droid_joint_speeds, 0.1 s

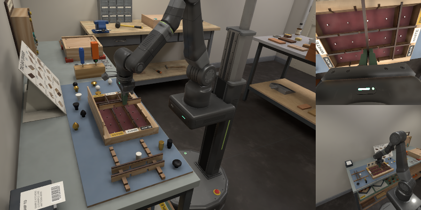R joints -12 31 100 -8 51 18, 485 -2 101, 0 -11 -99, -2 -99 11, 5. Torso joints 476. Base. Camera 781 896 660, -40 -75 -52, -90 44 6

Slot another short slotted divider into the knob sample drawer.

[0.31, 0.12, 0.06, -0.16, -0.15, -0.26, 1.00, 0.000, 0.000, 0.000, 0.00]
